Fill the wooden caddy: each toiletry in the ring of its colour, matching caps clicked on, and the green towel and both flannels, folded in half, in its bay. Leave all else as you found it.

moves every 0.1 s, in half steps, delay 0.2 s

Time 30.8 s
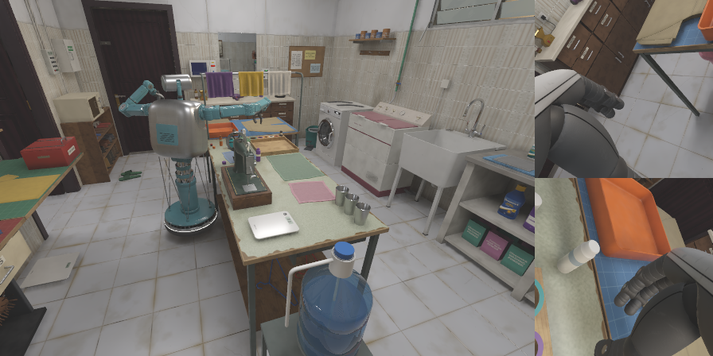C528 R476656822510598514414502551040t515519624i521574625m504575625e462610744 L251626844500600500474500404096t515512623i521394624m504394625e201623784

R419496477491464505500
R415500476491464505500
R411502473493464503500
R407502471493462503500
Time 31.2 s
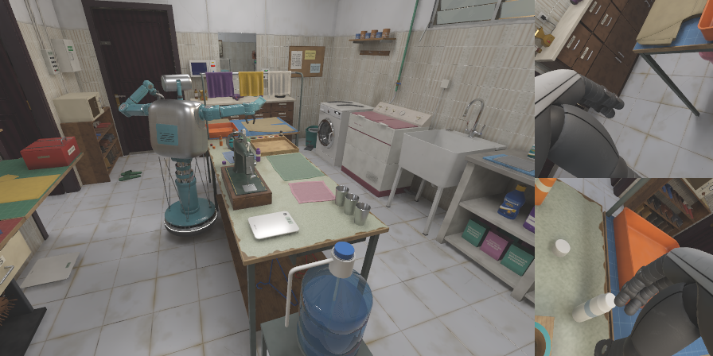C528 R456656817503600509403501523040t515519624i521574625m504575625e462608743 L251626844500600500474500404096t515512623i521394624m504394625e201623784

R406502467493462503500
R405504464494462501500
R405506462494464499500e499494508
R403506460494464501500e496488513
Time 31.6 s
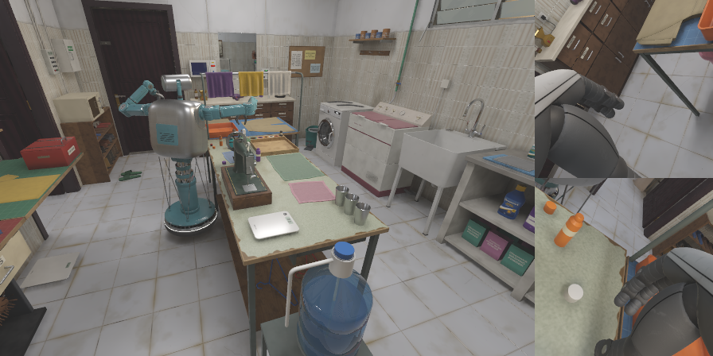C528 R438656811500600505400500498040t515519624i521574625m504575625e462609743 L251626844500600500474500404096t515512623i521394624m504394625e201623784

R402506458494464501500
R402508456496466501500
R404510454496468499500
R404512454498470500500
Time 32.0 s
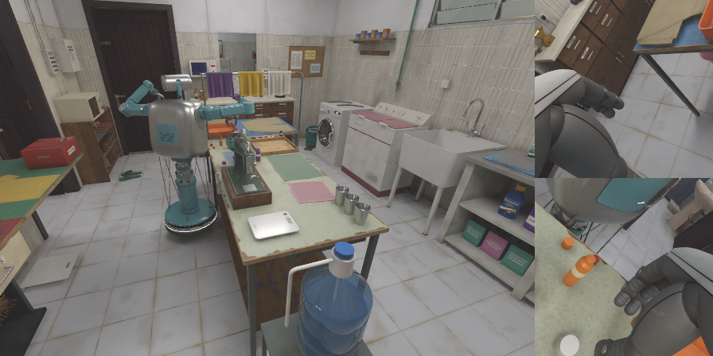C528 R417657802501600501404501471040t515519624i521574625m504575625e462607745 L251626844500600500474500404096t515512623i521394624m504394625e201622784

R404514454498474502500
R406522452498476502500e488498539
R408532453500478502500e485498542
R414542454500482502500
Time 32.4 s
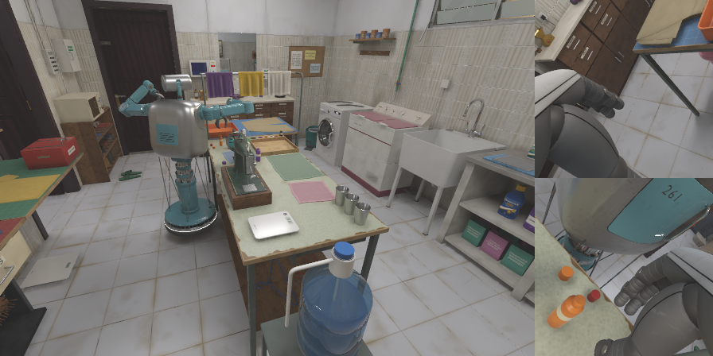C528 R396660792501600500412501452040t515519624i521574625m504575625e460607752 L251626844500600500474500404096t515512623i521394624m504394625e201622784

R420554455500486502500
R437572461500490502500
R462588474500494502500e482538534
R482584485e489538520
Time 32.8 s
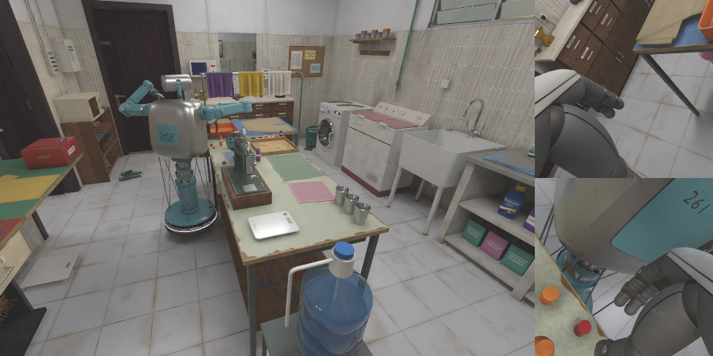C528 R378670782501600500420501441040t515519624i521574625m504575625e455609762 L251626844500600500474500404096t515512623i521394624m504394625e201622784

R493562495e494530509
R498536500
R500514500
hold
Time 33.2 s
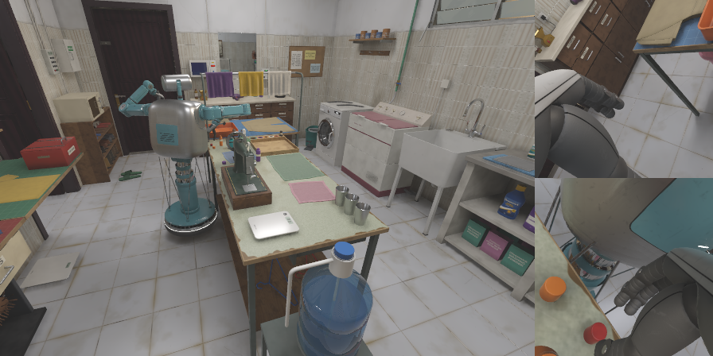C528 R375686779500600499421500439040t515519624i521574625m504575625e452617768 L251626844500600500474500404096t515512623i521394624m504394625e201622784

R500500500
hold
R500504498
R500512498
R498524498502500500500
R498536498
